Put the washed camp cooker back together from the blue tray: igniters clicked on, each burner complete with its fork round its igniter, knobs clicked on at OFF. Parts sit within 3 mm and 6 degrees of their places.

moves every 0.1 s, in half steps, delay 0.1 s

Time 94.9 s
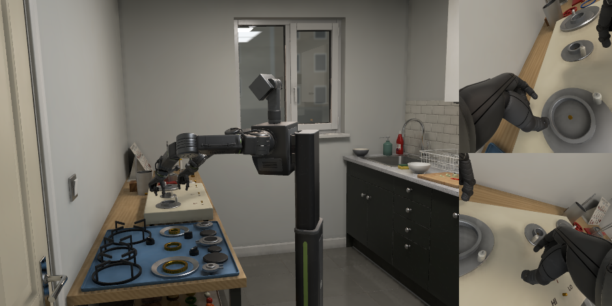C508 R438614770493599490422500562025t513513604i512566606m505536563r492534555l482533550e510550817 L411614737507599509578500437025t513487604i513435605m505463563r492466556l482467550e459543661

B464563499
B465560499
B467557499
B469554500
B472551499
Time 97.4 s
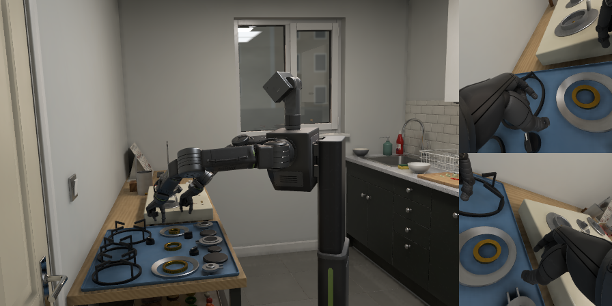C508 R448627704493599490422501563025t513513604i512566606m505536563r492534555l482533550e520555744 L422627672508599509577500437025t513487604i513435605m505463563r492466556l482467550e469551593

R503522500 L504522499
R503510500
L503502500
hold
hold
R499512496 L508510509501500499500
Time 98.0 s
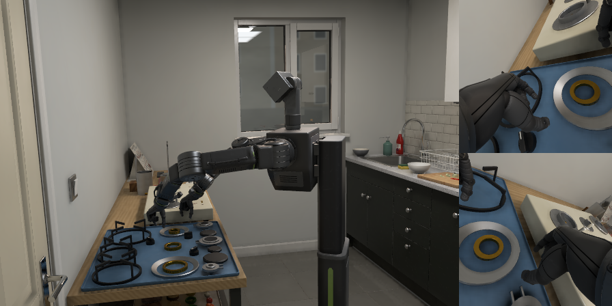C508 R448631704492599491422500563025t513513604i512566606m505536563r492534555l482533550e520558743 L422632672507599509577500437025t513487604i513435605m505463563r492466556l482467550e469554594

R493526493 L514524514501498499500
R493546493 L514544514e501526527
R496560496 L510558510e504536527
R501560499 L506558503e502538528
R503548500 L506550503e504532524
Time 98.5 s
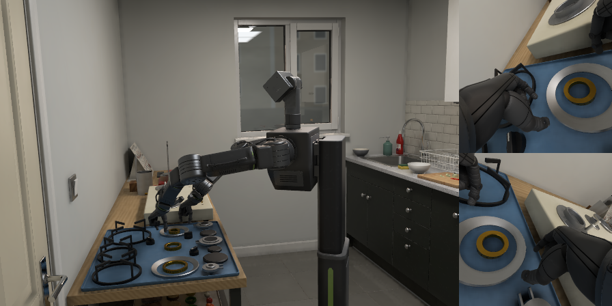C508 R447639703492599491422500563025t513513604i512566606m505536563r492534555l482533550e519562740 L423639674508599510578500437025t513487604i513435605m505463563r492466556l482467550e470557597

R501528499 L506530500
R501514499
R499504496 L507504504
R497500491 L510500507
R496498490 L513498510
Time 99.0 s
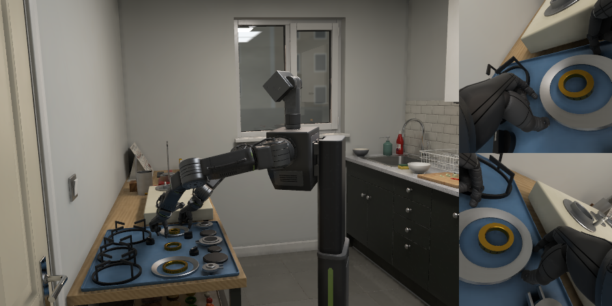C508 R446644703492599491422500563025t513513604i512566606m505536563r492534555l482533550e519566738 L423644675508599510578500437025t513487604i513435605m505463563r492466556l482467550e470561600

R496498490 L513498510
R496498493
L507498504
Lt502500500
hold
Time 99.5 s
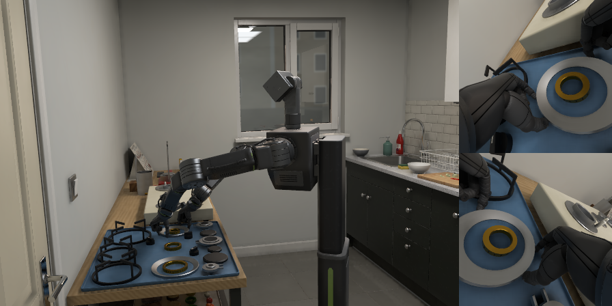C508 R445644702492599491422500563026t510513604i512566606m505536563r492534555l482533550e518566736 L424644676508599510578500437026t511487604i512434605m505463563r492466556l482467550e470562600

Rt503500501i501499500 Lt503500500
Rt504500501
Lt504500500
Rt505501500
R503492497i502499500 L506492503
R503480497 L506478503t505500501
R501460499t505501500 L507458502
R501438499500498500500t505501500e498464513 L508438500500498500500
R499414501499496501500i501498499e500450520 L508416503500494500500t505499500
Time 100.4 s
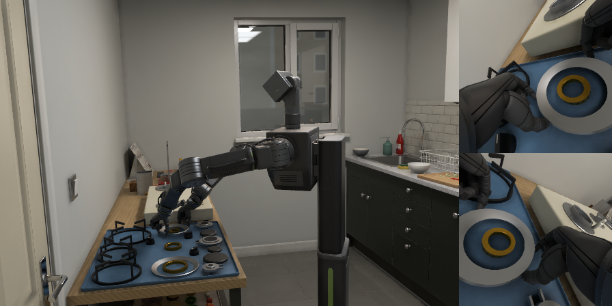C508 R445641702492599491422500563026t512513605i513566606m505536563r492534555l482533550e518565737 L424641676508599510578500438027t511488605i512434605m505463563r492466556l482467550e470560599

R496396504500492500500e501436524 L507398504500492500500i501501500
R488386514500488500500t505501499e506432530 L504386513500490500500t505498500e500438489
R483384525499486499500e512432530 L498384521500488500500t506498500e494440503
R475394538497486500500i500498500 L491394534500488500500i501501500
R468412547499488501500t505501500 L483414546501488499500
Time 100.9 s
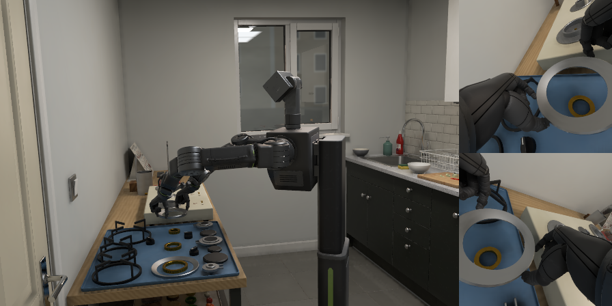C508 R443621705493599491418500558026t512512604i513566605m505536563r492534555l482533550e519553743 L424620677507599510582500443026t512488605i512434605m505463563r492466556l482467550e469549595

R464438554499490501500 L479438553501490499500
R462460553i500498501 L476460553500492500500
R468478545500494500500t506502501 L479478548
R478492532 L485492536500496500500t506498499
R487498518t506503501 L492500524
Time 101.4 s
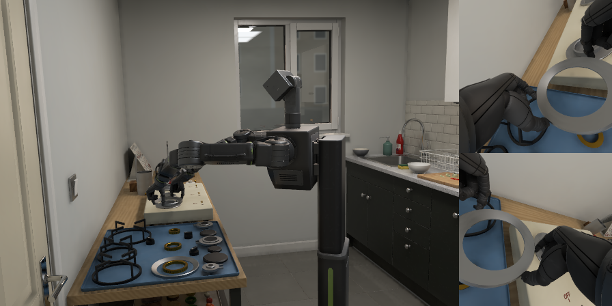C508 R436611715494599490415501553026t512512604i512565606m505536563r492534555l482533550e522547747 L419611687507599510585500448026t512487605i513434605m505463563r492466556l482467550e469545604

R494500508
Lt506498500
Ri501498500
hold
Li501502499
Ri501498499 B500499500
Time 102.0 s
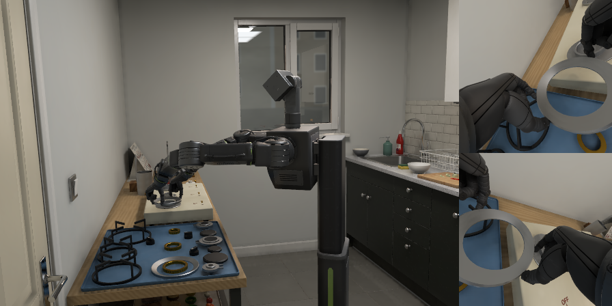C508 R435611717494599490415500552026t512513605i513566606m505536563r492534555l482533550e522548747 L417611688507599510586500448026t512487604i513434605m505463563r492466556l482467550e469546607

B503495500
Rt507503499 Lt506498501 B507487500
B513478500
Li500502501 B518468500
B523460500
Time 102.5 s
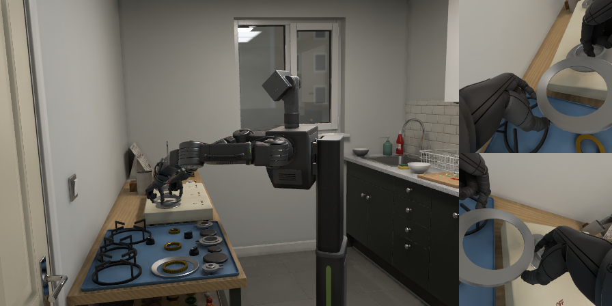C508 R434611724494599490415500552025t513513604i513566605m505536563r492534555l482533550e521548753 L416611695507599511586500448026t513487605i513434605m505463563r492466556l482467550e468546613

Rt506503500 B527453501
B530448501
B532444501
Ri500498500 B533441500
Li500503500 B534440500
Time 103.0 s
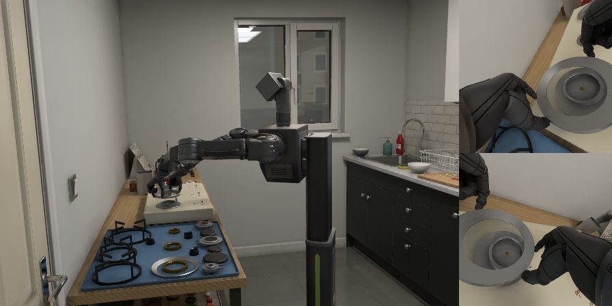C508 R429611754494599490415500552025t513513604i513566605m505536563r492534555l482533550e516548781 L412611725507599510586500449026t513487605i513434606m505463563r492466556l482467550e464546641

Lt506498499 B534440501
Ri500498501 Li501503500 B533442501
Rt506502500 B531445500
B528451500
Li501502499 B525457501
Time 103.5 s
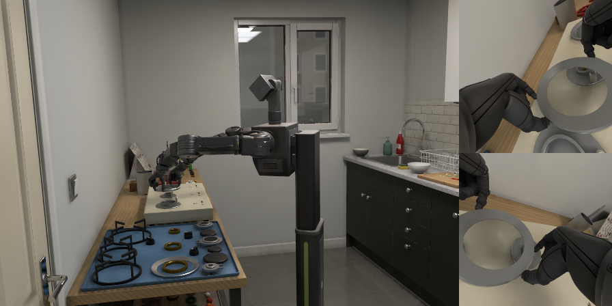C508 R424611790494599490415500552025t513513604i512566606m505536563r492534555l482533550e511548816 L407611761507599510586500449026t513487604i513435606m505463563r492466556l482467550e459546676

B520465501
Ri500498499 B515473500
B510482500
B505491500
Ri501499500
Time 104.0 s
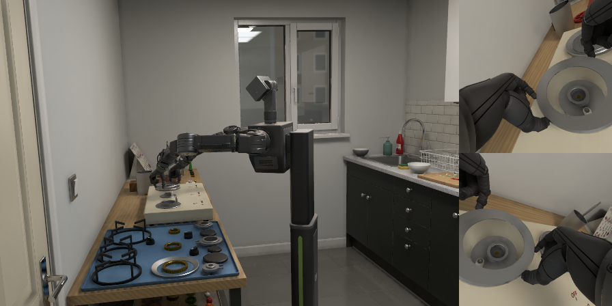C508 R421611806494599490414500552025t513513604i512565605m505536563r492534555l482533550e508548835 L404611777507599510586499449026t513487604i513434605m505463563r492466556l482467550e456546695

Ri501499500
hold
hold
Lt506498501i500502501
hold
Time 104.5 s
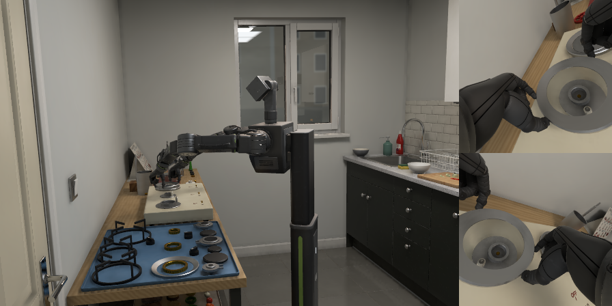C508 R421611806494599490414500552025t513513604i513565605m505536563r492534555l482533550e508548836 L404611776507599511586500449026t513487604i513434605m505463563r492466556l482467550e456546696

hold
hold
hold
hold
Rt507502500 Lt506498499i501503499
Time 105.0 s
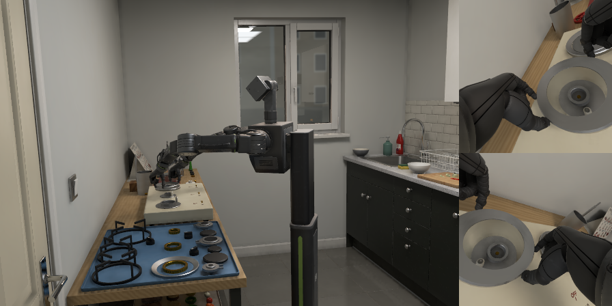C508 R421611806494599490414500552025t513513604i513565605m505536563r492534555l482533550e508548836 L404611777507599510586500449025t513487605i512435605m505463563r492466556l482467550e456546696

hold
Li501502499
R503502500 L505502509
R503508506i500499500 L505508514
R503518509 L507518516i501502500
R501526507 L507526516
R500532503 L507532510
R501534499i501499500 L506534506
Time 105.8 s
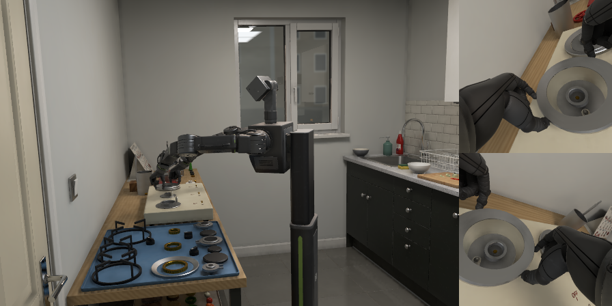C508 R421614807494599490414500552025t513513604i512566605m505536563r492534555l482533550e508549836 L404614778507599510586499449026t513487604i513434605m505463563r492466556l482467550e456548698

R502536496 L506538503
R502538496 L506538503
R502536496 L506536503
R502536496 L507536504
R500530494 L506530503t506498501
